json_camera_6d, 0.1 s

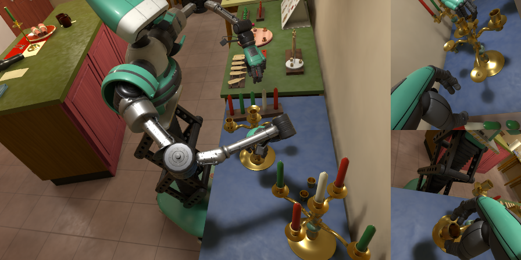R 231 83 1018, 23 65 72, -69 -42 59, 37, tips 15 21 124, 24 72 125, 6 72 125, -10 40 66, -21 39 59. L 262 -239 1225, 21 68 70, -31 -64 71, 42, tips 16 -18 124, 23 -75 125, 6 -75 125, -10 -40 66, -21 -39 60. Base. Camera 1022, -22 -68 -70
{"right": {"position": [0.231, 0.083, 1.018], "rotation": [-0.689, 0.631, -0.355, -0.688, -0.416, 0.595], "gripper": 0.037, "thumb": [0.015, 0.021, 0.124], "index": [0.024, 0.072, 0.125], "middle": [0.006, 0.072, 0.125], "ring": [-0.010, 0.040, 0.066], "little": [-0.021, 0.039, 0.059]}, "left": {"position": [0.262, -0.239, 1.225], "rotation": [-0.928, 0.366, -0.071, -0.306, -0.638, 0.706], "gripper": 0.042, "thumb": [0.016, -0.018, 0.124], "index": [0.023, -0.075, 0.125], "middle": [0.006, -0.075, 0.125], "ring": [-0.010, -0.040, 0.066], "little": [-0.021, -0.039, 0.060]}, "base": [0.000, 0.000, 0.000]}

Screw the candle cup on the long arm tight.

{"right": {"position": [0.231, 0.085, 1.017], "rotation": [-0.645, 0.647, -0.407, -0.731, -0.368, 0.575], "gripper": 0.036, "thumb": [0.015, 0.021, 0.124], "index": [0.024, 0.073, 0.125], "middle": [0.006, 0.071, 0.125], "ring": [-0.010, 0.040, 0.066], "little": [-0.021, 0.039, 0.060]}, "left": {"position": [0.261, -0.239, 1.225], "rotation": [-0.928, 0.366, -0.070, -0.305, -0.639, 0.706], "gripper": 0.042, "thumb": [0.016, -0.018, 0.124], "index": [0.023, -0.076, 0.125], "middle": [0.006, -0.075, 0.126], "ring": [-0.010, -0.041, 0.065], "little": [-0.021, -0.039, 0.060]}, "base": [0.000, 0.000, 0.000]}
